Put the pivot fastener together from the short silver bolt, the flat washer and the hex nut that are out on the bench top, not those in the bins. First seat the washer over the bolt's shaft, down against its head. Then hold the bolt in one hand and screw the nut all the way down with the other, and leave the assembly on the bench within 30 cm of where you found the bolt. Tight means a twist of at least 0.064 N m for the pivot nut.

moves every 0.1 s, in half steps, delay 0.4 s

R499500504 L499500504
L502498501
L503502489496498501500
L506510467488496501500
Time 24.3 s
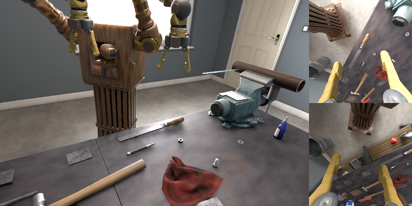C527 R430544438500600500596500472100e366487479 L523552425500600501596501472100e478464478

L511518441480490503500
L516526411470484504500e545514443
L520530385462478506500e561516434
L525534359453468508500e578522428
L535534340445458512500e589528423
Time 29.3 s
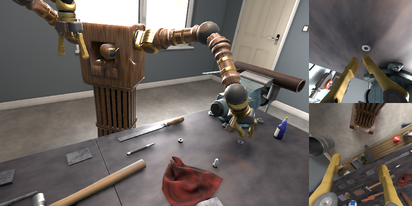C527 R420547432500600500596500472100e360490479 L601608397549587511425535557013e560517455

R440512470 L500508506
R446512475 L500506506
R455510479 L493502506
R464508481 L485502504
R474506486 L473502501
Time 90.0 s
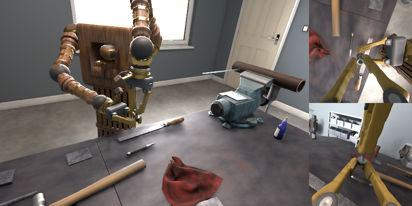C527 R491591387577498436436498423015e390574468 L490582389495600493419500558016e489477455

L501500504494610491500
L501500504494610491500
L501500504494608493500e546532469
L501500504496608493500
L501500504496608493500
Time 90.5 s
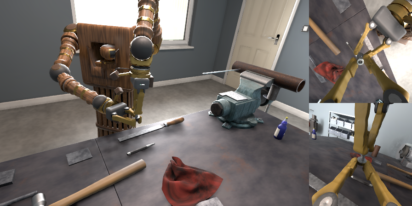C527 R491591387577497436436498423015e390574468 L490582389495600493480506598016e499476454

L501498504494610491500
L501498504494610491500
L503500503494610491500e545540467
L503500503496610493500
L503500503496610493500
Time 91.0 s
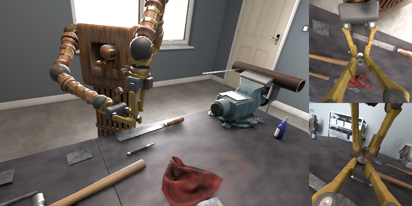C527 R491591387577498436436497423015e390574468 L490582389496600493552508585016e509477453

L503500503494610493500
L503498503494608493500
L503498503494608491500
L503500503496608491500
L503500503494610491500e529548468
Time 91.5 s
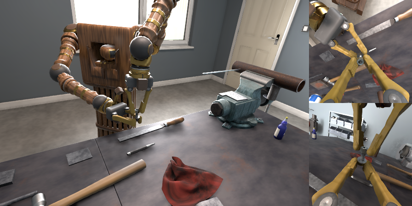C527 R491591387577498436436497423015e390574468 L490582389496600493598505519016e521481452

L503500503494610491500
L503500503494610491500
L503500503496610491500
L503500503496610491500e519550470
L503500503496610491500
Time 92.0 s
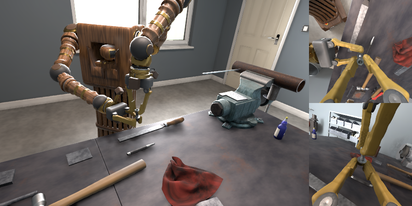C527 R491591387577498436436497423015e390574468 L490582389496600493589500454016e527485451

L505500503494608491500
L505498503494608491500
L505498503494608491500
L503498503494610491500e505542472
L503500503494604491500
